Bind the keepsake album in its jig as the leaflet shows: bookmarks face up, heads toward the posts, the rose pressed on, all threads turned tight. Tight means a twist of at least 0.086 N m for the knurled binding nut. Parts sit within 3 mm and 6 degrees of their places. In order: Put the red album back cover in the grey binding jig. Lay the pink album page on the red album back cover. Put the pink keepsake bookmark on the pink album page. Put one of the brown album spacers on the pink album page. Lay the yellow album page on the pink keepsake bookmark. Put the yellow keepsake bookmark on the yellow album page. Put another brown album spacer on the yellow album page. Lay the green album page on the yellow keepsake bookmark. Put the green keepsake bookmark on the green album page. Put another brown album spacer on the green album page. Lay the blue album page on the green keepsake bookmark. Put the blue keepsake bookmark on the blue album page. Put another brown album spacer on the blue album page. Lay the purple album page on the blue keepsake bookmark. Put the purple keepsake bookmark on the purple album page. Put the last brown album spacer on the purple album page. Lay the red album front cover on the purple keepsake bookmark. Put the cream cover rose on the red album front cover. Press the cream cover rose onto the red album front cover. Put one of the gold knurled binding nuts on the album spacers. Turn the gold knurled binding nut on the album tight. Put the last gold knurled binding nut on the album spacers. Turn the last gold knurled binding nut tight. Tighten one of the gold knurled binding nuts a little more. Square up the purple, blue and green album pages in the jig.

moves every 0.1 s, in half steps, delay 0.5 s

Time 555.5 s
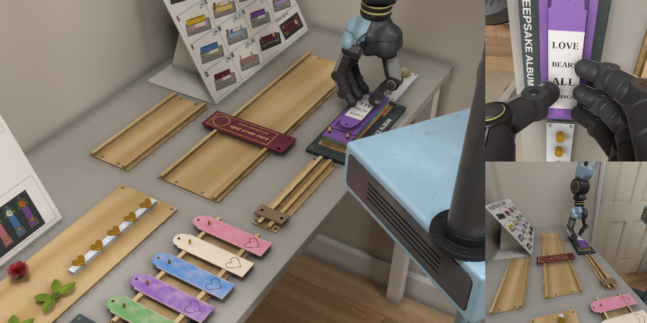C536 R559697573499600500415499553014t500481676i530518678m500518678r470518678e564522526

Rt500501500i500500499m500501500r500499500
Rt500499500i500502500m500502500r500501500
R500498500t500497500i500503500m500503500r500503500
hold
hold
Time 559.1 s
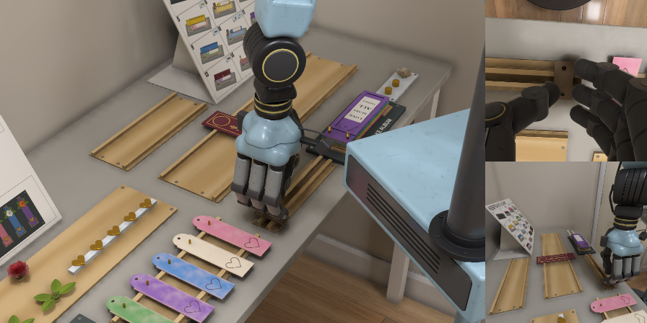C536 R508699491500600500446500416012t500481676i530516678m500517678r470517678e540518493

R500518502t500504500i500495500m500495500r500495500
R500514502i500495500
R500508500t500504500i500495500m500495500r500495500
Rt500504500i500495500m500495500r500495500
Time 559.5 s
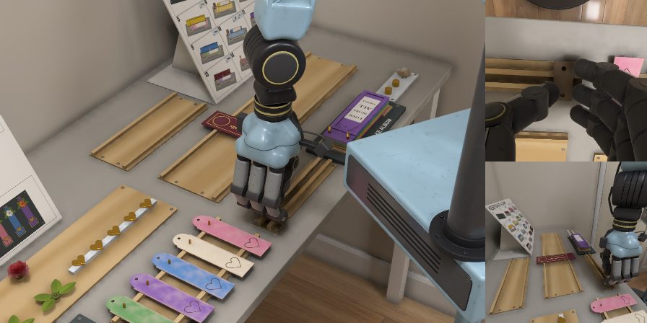C536 R508701492500600500446500416012t500481676i530516678m500517678r470517678e537520493

R500502500t500504500i500495500m500495500r500495500
Rt500501500i500499500m500499500r500499500
R500498500t500503499i500499499m500499499r500499499
R500492502t500506497i500497498m500498498r500498498
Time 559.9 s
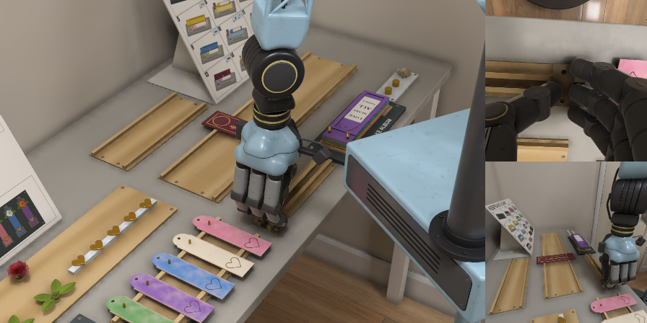C536 R507704492500600500446500416006t500484676i530512678m500513678r470513678e534522493

R500488500t500508496i500496498m500497498r500497498
R502488500
R502492500
R500496500
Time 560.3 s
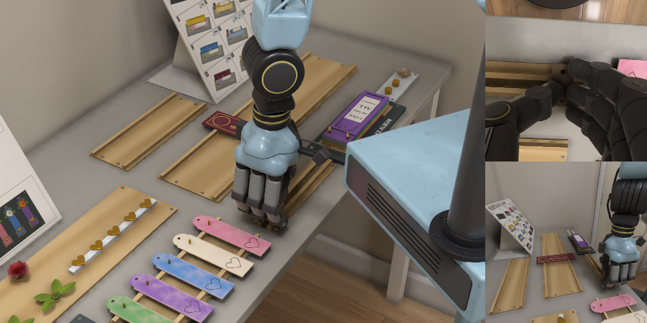C536 R507704492500600500446500416003t500485676i530511679m500511678r470511678e533522493

hold
hold
R500490502
R504480504
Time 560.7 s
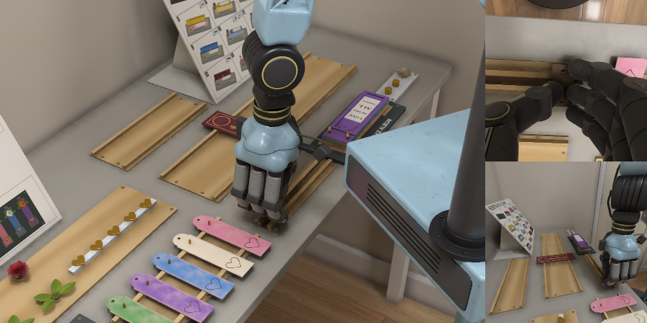C536 R507702492500600500446500416003t500485676i530511678m500511678r470511678e536520493

R513470519
R526464538
R538466561e567476524
R551474577e559480520
R558486592e547488521
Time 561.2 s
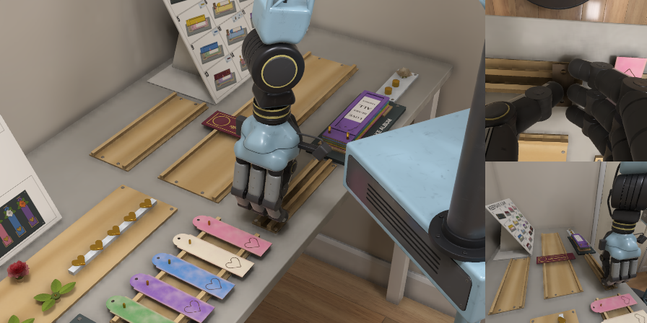C536 R507700492500600500446500416003t500485676i530511678m500511678r470511678e539519494

R566496602e536494526
R569500607e530498530
R569500607e530502532
R566500602e532504538
